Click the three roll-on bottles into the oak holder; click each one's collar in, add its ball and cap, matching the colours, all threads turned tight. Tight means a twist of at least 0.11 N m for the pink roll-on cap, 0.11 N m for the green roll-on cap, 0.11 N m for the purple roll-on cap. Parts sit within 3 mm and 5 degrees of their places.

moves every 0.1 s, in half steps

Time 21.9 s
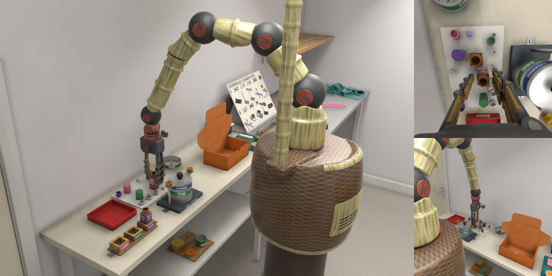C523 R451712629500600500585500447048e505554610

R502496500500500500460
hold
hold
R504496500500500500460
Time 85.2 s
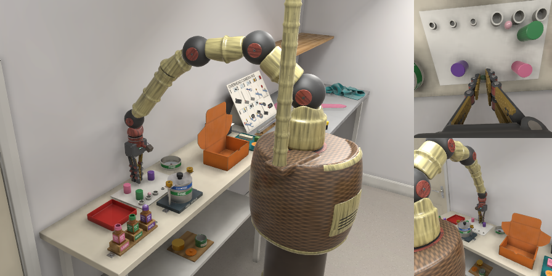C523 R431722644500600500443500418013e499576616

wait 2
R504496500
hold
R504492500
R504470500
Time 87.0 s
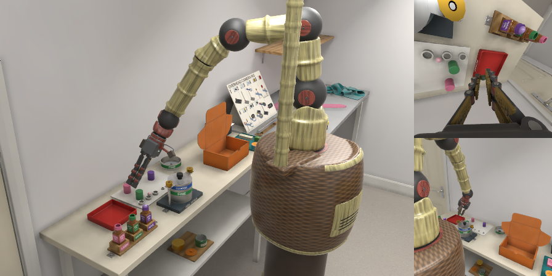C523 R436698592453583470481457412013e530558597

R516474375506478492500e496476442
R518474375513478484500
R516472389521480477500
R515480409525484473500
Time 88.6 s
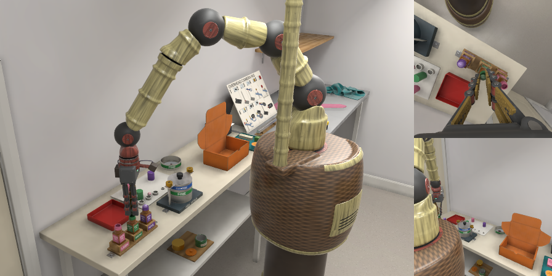C523 R442698546500600500497500400013e507547560

R502502498
R500504496
R502506498
R502508498
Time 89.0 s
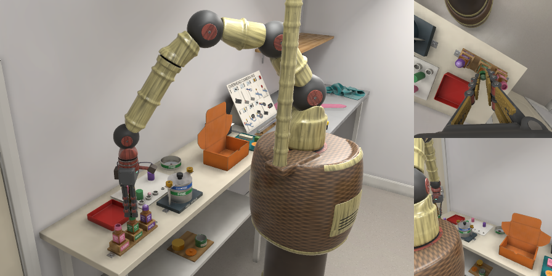C523 R441700546500600500497500400013e506548560

hold
R504500500500500500511
hold
hold
R502496500
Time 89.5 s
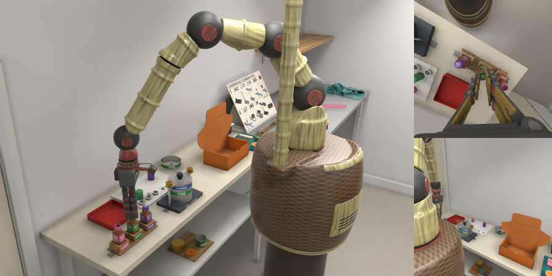C523 R441701546500600500497500400014e505548560

hold
hold
hold
hold
hold
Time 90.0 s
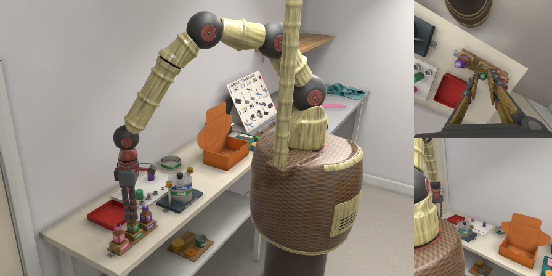C523 R441701546500600500497500400024e505549560

hold
R504470504498504504500
R504448510492510508507
R503448526481524517500
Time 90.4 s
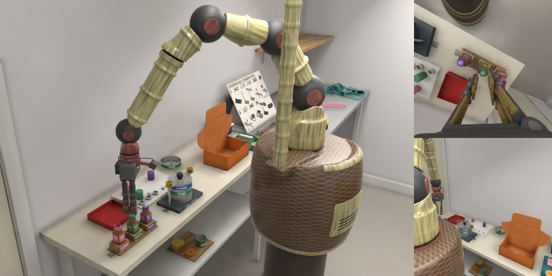C523 R441694547496600496492496400024e508544562

R508470544471538523500
R506484556467546525513
R504488554467546521500
R504490550467544517500
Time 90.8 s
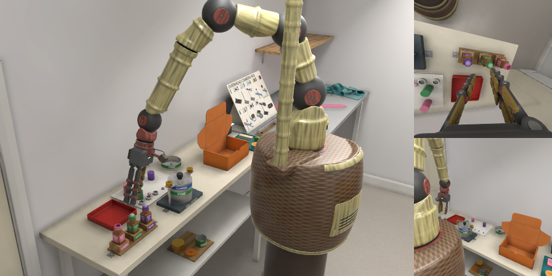C523 R442692557476595478465471411037e516539574

R504490556463548515504
R506490570458558511500
R509492584456568504500
R509494592460574493500
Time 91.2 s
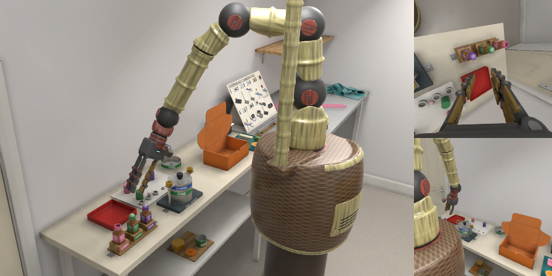C523 R443690572459585466436447445042e530545586

R507498596467576483500
R507504596473576475500e493498540
R509510592479572471500
R511518584487566464500
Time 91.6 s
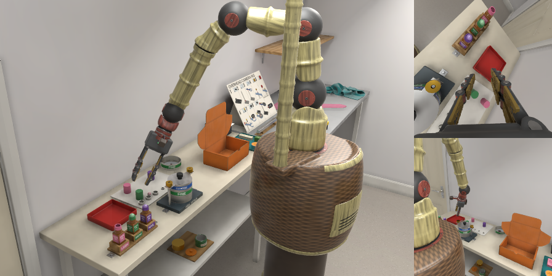C523 R444692592458586472411455496042e530545595

R511522574495558462500
R508526560503548464500
R508524544507538470500
R505522536507532472500
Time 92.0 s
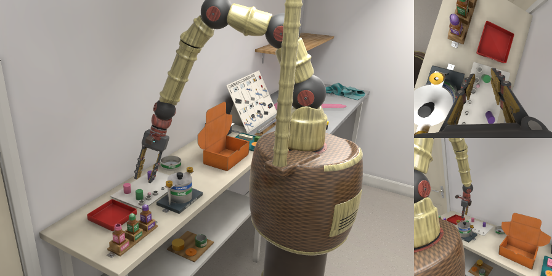C523 R445698604472595484406477526042e516540601

R507522534507530472500
R507524534509528474500
R507526532511528474500
R509526532513528476500
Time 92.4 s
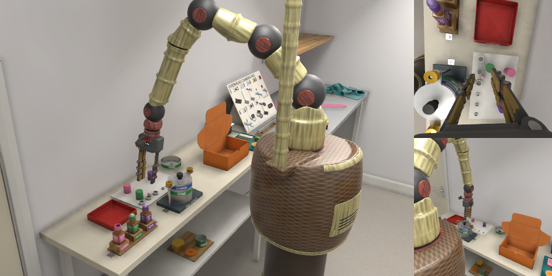C523 R447703611489599493411493545042e505541603

R507528532513528478500
R507536526511522482500
R505540516508514488500
R504526506
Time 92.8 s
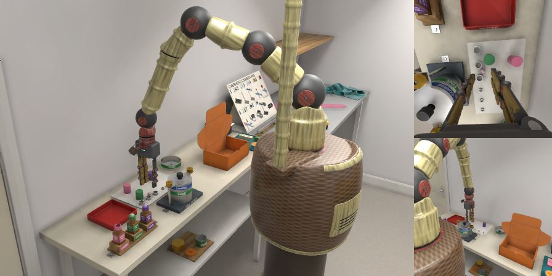C523 R447711616500600500418500557042e499549603

hold
R502494498502500500500
hold
hold
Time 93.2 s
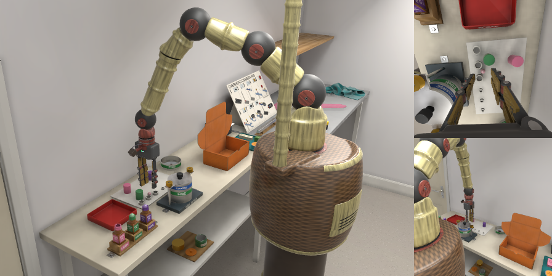C523 R447711615501600501418500557042e498550603

R502498502
hold
hold
hold
hold
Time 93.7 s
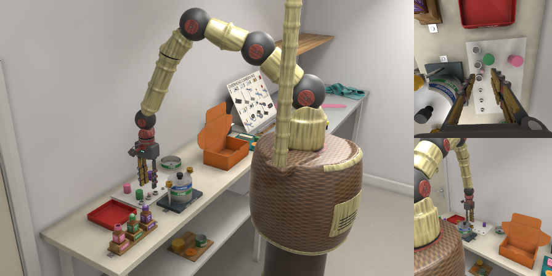C523 R447712616501600501418500557042e498550603

R504522500
R504544498498500502500
R506552498
R502538500500500502500
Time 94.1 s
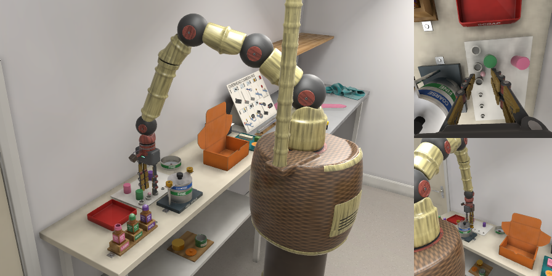C523 R447719616500600500418500557042e495556604

R504520500
hold
hold
R504496500500500500460
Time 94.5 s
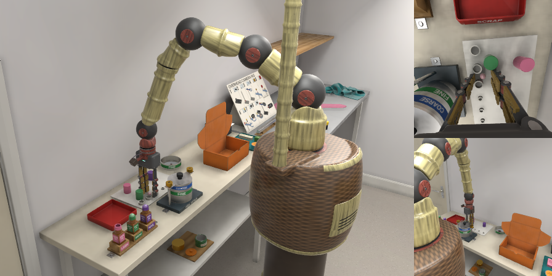C523 R448722616500600500418500557042e494558604

R502498500500500500460
R502498500500500500460
hold
R504496500500500502461
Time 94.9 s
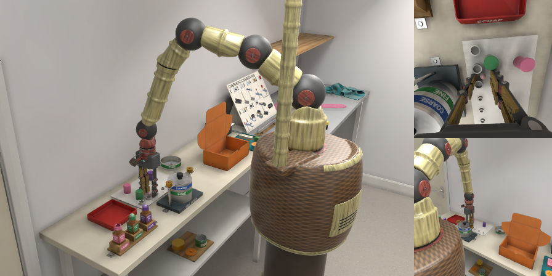C523 R448722616500600500418500557032e494559604

hold
R504496500500500500500
hold
hold
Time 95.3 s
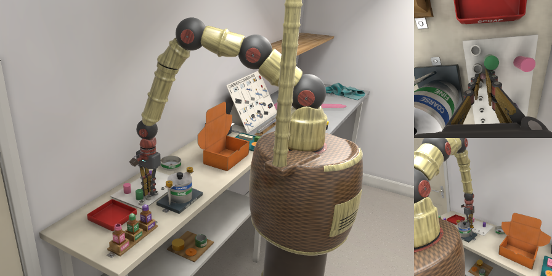C523 R448722616500600500418500557014e494559604

R502496500
hold
hold
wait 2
R502494498
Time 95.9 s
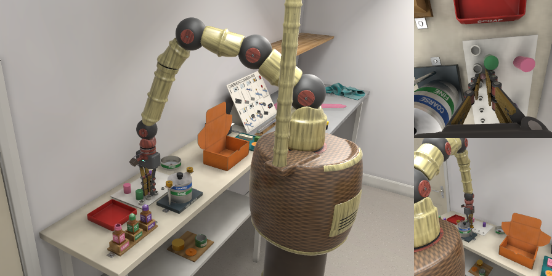C523 R448722616500600500418500557014e494559604

hold
hold
hold
R502470500
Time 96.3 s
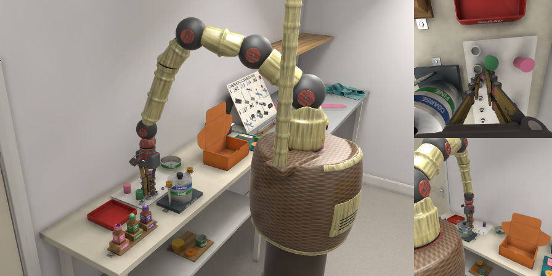C523 R448722615500600500418500557014e494558604

R502446496498500502500
R497436480492496512500
R499450462487492520500
R494456454483492525500
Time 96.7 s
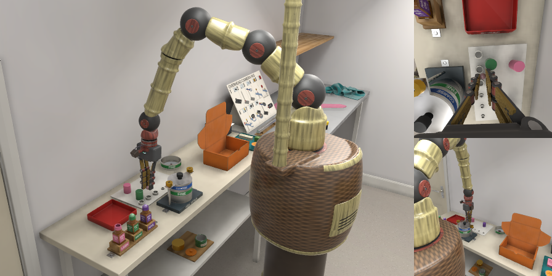C523 R447712611492600496416496555014e499549603

R492460454483492525500
R490470452483492527500
R492480450485492527500
R492486448485492527500
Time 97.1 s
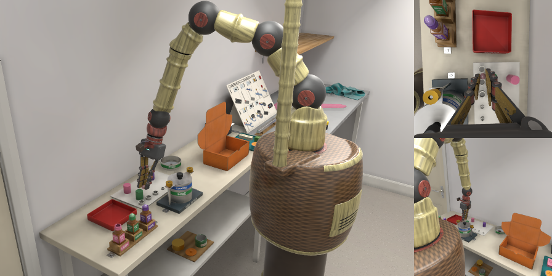C523 R445706603477596486415488552014e507545601

R492484448483490527500
R490482434483488529500
R485474408483484531500
R482470385485480525500
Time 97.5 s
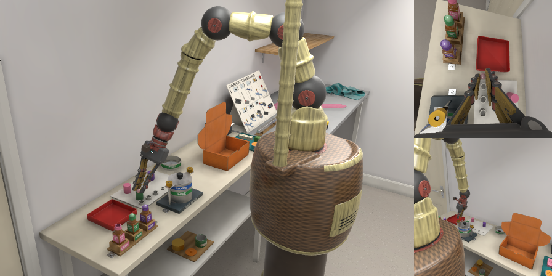C523 R442703591461588474415477547014e517549596

R480468375491478514500
R477468373498478504500
R478468375508478496500e481486429
R484470386514480488500
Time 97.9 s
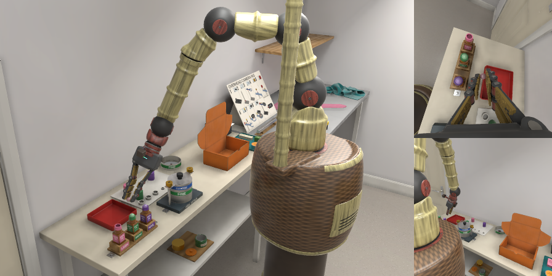C523 R436697563461585465410472533014e518548584

R489476414517484483500
R494482438519488483500
R492484448521490483500
R494484446521490481500e462490439
